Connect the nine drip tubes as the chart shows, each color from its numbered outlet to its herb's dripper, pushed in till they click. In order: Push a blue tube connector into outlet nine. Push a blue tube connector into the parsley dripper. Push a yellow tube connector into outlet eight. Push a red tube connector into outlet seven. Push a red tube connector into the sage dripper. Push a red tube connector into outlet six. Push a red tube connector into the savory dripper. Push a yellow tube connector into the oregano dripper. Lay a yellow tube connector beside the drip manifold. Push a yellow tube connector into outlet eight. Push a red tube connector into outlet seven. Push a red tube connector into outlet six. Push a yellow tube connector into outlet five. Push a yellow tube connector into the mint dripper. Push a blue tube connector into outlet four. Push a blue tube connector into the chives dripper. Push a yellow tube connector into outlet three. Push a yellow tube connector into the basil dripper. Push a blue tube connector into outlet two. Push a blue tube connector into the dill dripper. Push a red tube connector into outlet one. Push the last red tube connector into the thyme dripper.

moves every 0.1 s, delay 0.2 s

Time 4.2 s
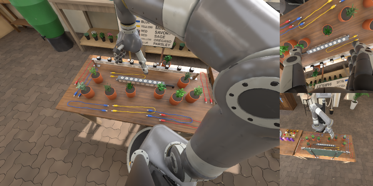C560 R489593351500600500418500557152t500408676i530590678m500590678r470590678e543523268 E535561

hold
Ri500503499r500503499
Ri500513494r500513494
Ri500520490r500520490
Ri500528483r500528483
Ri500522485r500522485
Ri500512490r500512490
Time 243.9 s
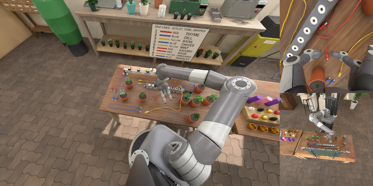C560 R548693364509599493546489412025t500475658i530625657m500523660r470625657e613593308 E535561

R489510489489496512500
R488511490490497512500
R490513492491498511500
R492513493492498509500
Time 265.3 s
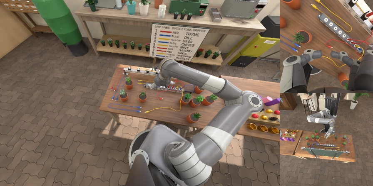C560 R539657356500598519588491546024t500475658i530625657m500522660r470622660e625604298 E535561

R501501497493486494500e492496509
R501501497494486494500
R501501497494486493500
R501501498494487493500
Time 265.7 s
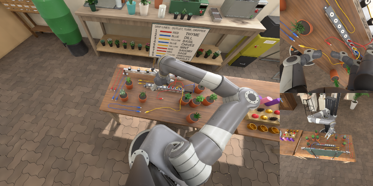C561 R539658354505599510576490565024t500475658i530625657m500522660r470622660e621602302 E535561

R501501498495487492500e489492510
R501501497496486492500
R500501497496486492500
R500501497496487492500
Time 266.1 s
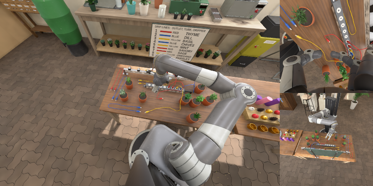C561 R540658354514599504562488578024t500475658i530625657m500522660r470622660e618599305 E535561

R500501496496487492500e488493509
R501501497497486492500
R502504497498486491500
R502506498498486491500e489486505
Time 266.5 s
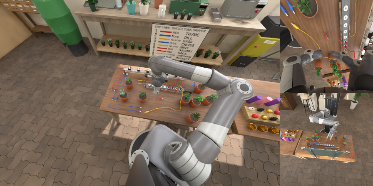C560 R540659352526597502539487591024t500475658i530625657m500522660r470622660e612596309 E535561

R502510499499486492500e491490504
R504513500500487492500e494502505
R505516500500487492500
R505517500500486492500
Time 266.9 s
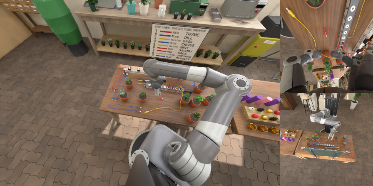C560 R541662351536593506520486597024t500475658i530625657m500522660r470622660e608592311 E535561

R505516500501486492500e498502503
R506516500501486492500e497502503
R506517500502486492500
R505517500503486493500
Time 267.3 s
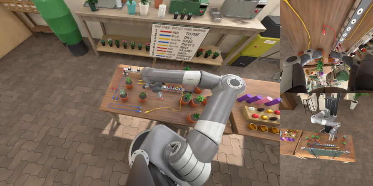C561 R544669352545588515497484599024t500475658i530625657m500522660r470622660e607595313 E535561

R505517500503486493500
R506517500503487493500
R506517500503487493500e503510500
R506518500504487494500e505510498
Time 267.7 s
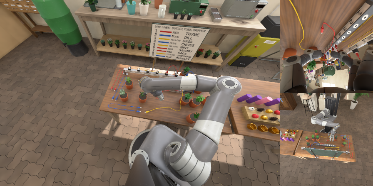C560 R547677352551581530472483594024t500475658i530625657m500522660r470622660e607603315 E535561

R506523500504489495500e506518498
R506530500503491496500e504521499
R504523501e502510500
R501510500501498499500
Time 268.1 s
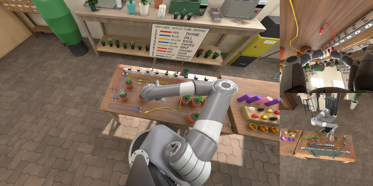C560 R549685353551575542456481588024t500475658i530625657m500522660r470622660e608607314 E535561

hold
hold
R503518501
R504535501
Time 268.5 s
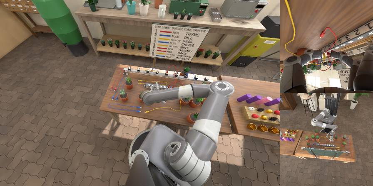C560 R550691353551573546451481585024t500475658i530625657m500522660r470622660e608609315 E535561

R503532501e504533497
R501519500
R501509499
hold
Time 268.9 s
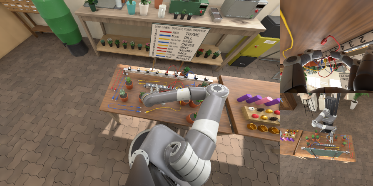C561 R551703353551573545451481585024t500475658i530625657m500522660r470622660e609621314 E535561

hold
hold
R500504500
R500510500
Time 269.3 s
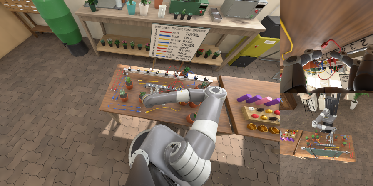C560 R551704354551573546451481585024t500475658i530625657m500522660r470622660e609621314 E535561

R500514500e500513499
R500516500e499515499
R499512500e500511499
R499506500
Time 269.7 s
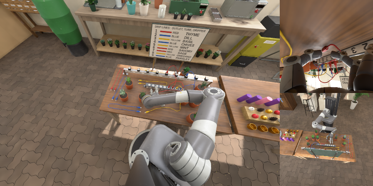C560 R551709354551573546451481585024t500475658i530625657m500522660r470622660e609624314 E535561

R500504499
hold
Rt500499501
hold
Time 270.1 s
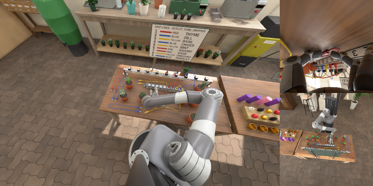C560 R551711354551573546451482585023t500476657i530625657m500522660r470622660e608627314 E535561

R500503500501501501500t500498501
R501502500501503501500
R501502500501506501500t500498502
R502502500t500497502
R502503500
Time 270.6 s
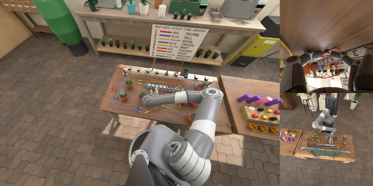C560 R552711354552573544453482586023t500476657i530625657m500522660r470622660e608626314 E535561

hold
Rt500497502
hold
R502503499
Rt500502502m500496500r500503497
Rt500504501m500495500
Rt500504501
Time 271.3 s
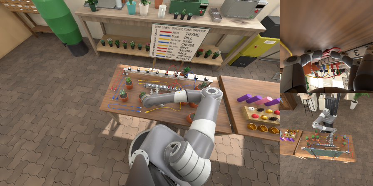C560 R552711354553573543455482588023t500476657i530625657m500522660r470622660e607625315 E535561

Rt500504500m500495500
Rm500495500
R501503501t500503500m500495500
Rt500503500m500501500
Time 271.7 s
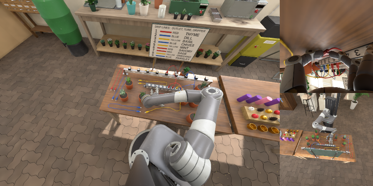C560 R552711353553573542455482588014t500480657i530625657m500517660r470621661e607625315 E535561

Rt500499501m500499500
Rt500504498i500498502m500491496r500502498
Rt500509495i500495505m500482490r500499501
Rt500513492i500491508m500478486r500495504
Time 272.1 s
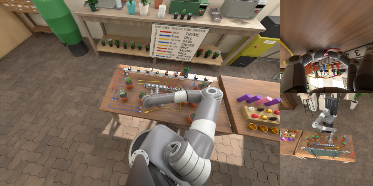C560 R552711354553573543455482588010t500482657i530625657m500515660r470621661e607625315 E535561

Ri500491507r500493505e497493503
Rt500515492i500492506m500478487r500492506e493482507
Ri500492506r500492506e490480508
Ri500492505m500478486r500492505e488479508
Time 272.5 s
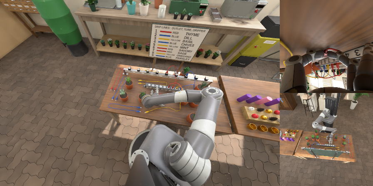C560 R552711354553573543455481587007t500482657i530615665m500512659r470614666e606621316 E535561

Ri500492505r500495503e487477509
hold
R501502500t500515491i500493504m500478486r500496502e480462512
R501499500e479459512
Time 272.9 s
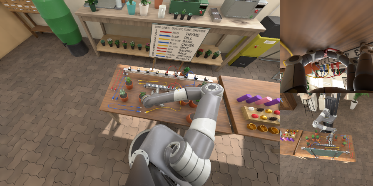C560 R552711354553573543455481587007t500482657i530608670m500512659r470606671e605619317 E535561

R501492501499501500500i500493504r500495503e494479502
R502482499498502502500i500494503r500495502e505485495
R502471499497503503500t500514491i500494503m500479487r500496502e510478491
R502462499496505506500t500511494i500494503m500484491r500496502e517473484
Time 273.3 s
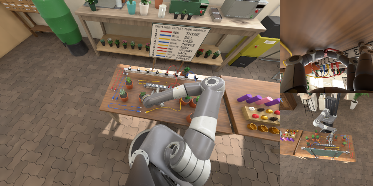C561 R553709353553573543456481588007t500482658i530604672m500512660r470602673e600607320 E535561

R504457499495508509500t500510494i500495502m500485492r500496502e522471478
R505454499495509510500t500511493m500483490r500497501e525470474
R505453500495509511500t500513492i500498501m500481488e523472472
R505453499495509512500t500514491i500499500m500479487r500499500e522474470
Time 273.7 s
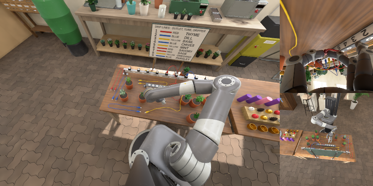C560 R553691353548581533466482592007t500482658i530596676m500512660r470596676e610593310 E535561

R507453499496510512500t500515490m500478485e520478470
R509453501496510512500t500517490m500476485e518475468
R512452503496510512500e517475466
R517452506497510512500e517481466
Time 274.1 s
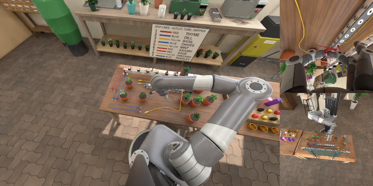C560 R555674352538590524480483596007t500482658i530594676m500512660r470595676e617585300 E535561

R521452508498510513500e518488466
R524452509498510513500e516492468
R526452509499510513500e512493471
R526452510499510512500e510493474
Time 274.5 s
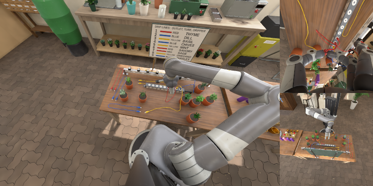C560 R562653354523596515497485599006t500483659i530594676m500512661r470595676e625577285 E535561

R526452510500510512500e507493477
R525453509501510513500e505492479
R526454509501510513500e505495482
R528458509501510512500e506502487
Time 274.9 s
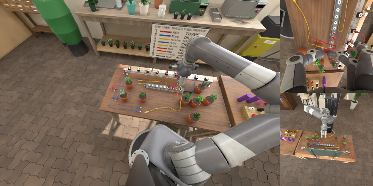C560 R572631358506599512514487598006t500483659i530594676m500512661r470595676e630574273 E535561

R532468510502510512500e508508488
R538482511503511512500e512515487
R545495511504511513500
R550506512504510513500
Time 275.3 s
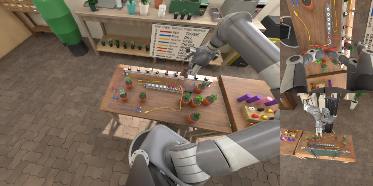C561 R587612363486598516533489594006t500483659i530594676m500512661r470595676e634576264 E535561

R552512512505510512500t500515490m500478486r500499500
R552513512505511511500t500512492i500498501m500483490r500497501
R552513511506511511500t500511492i500499501m500484491r500498501e512536490
R552513511507511511500t500510493m500486492
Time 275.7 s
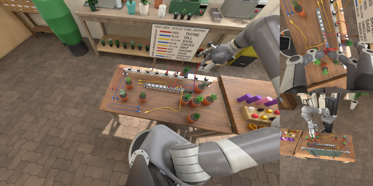C561 R608615368471592526550492586006t500483659i530594676m500512661r470594676e641590259 E535561

R549516511507510510500t500511493m500484491r500501500
R544519511507510509500t500513492i500501500m500481489
R534527511507510508500t500514491i500501499m500479487
R522538511507509507500t500515489m500477485r500501499
